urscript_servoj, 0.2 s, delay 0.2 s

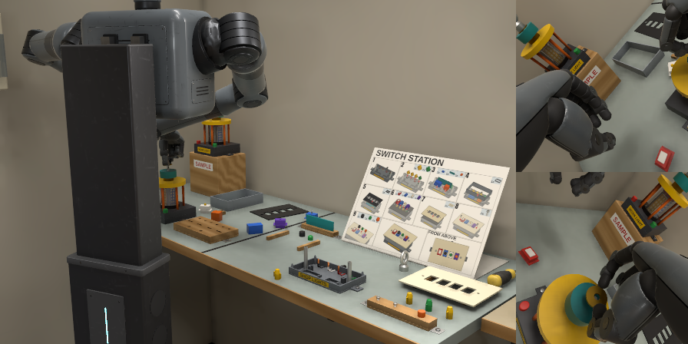R joints 68 -2 -92 73 28 -71 96, 486 243 181, 0 1 -100, 98 19 0, 11, tips 18 26 108, 25 64 109, 6 45 65, -13 42 57. L joints 47 83 -67 88 119 -36 -44, 578 404 218, 0 -1 -100, -74 67 -1, 17, tips 16 -30 123, 25 -64 125, 6 -63 124, -13 -40 66. Torso joints 895. Base. Camera -1151 -834 581, 89 41 -21, 42 -91 -1
servoj([1.1793, -0.0354, -1.6105, 1.2805, 0.4935, -1.2322, 1.6693]) # right
rq_move(225) # right
set_thumb([0.018, 0.026, 0.108]) # right
set_index([0.025, 0.064, 0.109]) # right
set_middle([0.006, 0.045, 0.065]) # right
set_ring([-0.013, 0.042, 0.057]) # right
servoj([0.8185, 1.4456, -1.1768, 1.5423, 2.0689, -0.6252, -0.7750]) # left
rq_move(211) # left
set_thumb([0.016, -0.030, 0.123]) # left
set_index([0.025, -0.064, 0.125]) # left
set_middle([0.006, -0.063, 0.124]) # left
set_ring([-0.013, -0.040, 0.066]) # left
set_torso([0.895])
set_base([0.000, 0.000, 0.0000])

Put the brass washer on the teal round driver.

servoj([1.2228, -0.0441, -1.6732, 1.2630, 0.5382, -1.1917, 1.7196]) # right
rq_move(255) # right
set_thumb([0.019, 0.030, 0.107]) # right
set_index([0.026, 0.060, 0.107]) # right
servoj([0.8175, 1.4451, -1.1763, 1.5410, 2.0701, -0.6252, -0.7770]) # left
rq_move(210) # left
set_middle([0.006, -0.064, 0.125]) # left
set_base([0.000, 0.000, -0.0001])
